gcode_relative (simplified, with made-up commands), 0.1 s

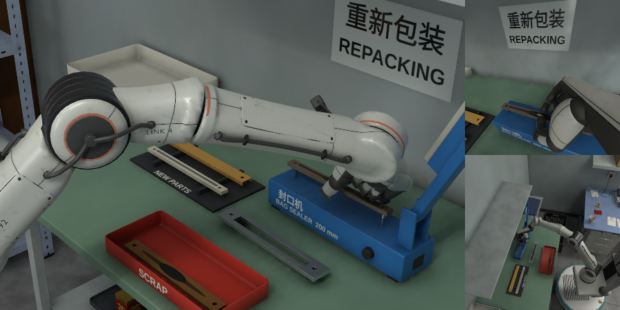R 730 -284 89, 14 56 -82, 97 -24 0, 3, tips 24 48 154, 26 82 157, 9 62 94, -14 59 83, -30 58 75. Base. Camera -336 -787 791, 72 50 -48, 57 -82 0

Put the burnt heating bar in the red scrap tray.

G91 G1 X0.1 Y0.4 Z4.6 A0.7 B-0.2 C0.0 S0.0
M100 (index) 0.8 -1.5 -0.6
M100 (middle) 0.0 0.5 -1.5
M100 (ring) -0.1 1.1 -1.3
M100 (little) -0.4 0.6 -1.0
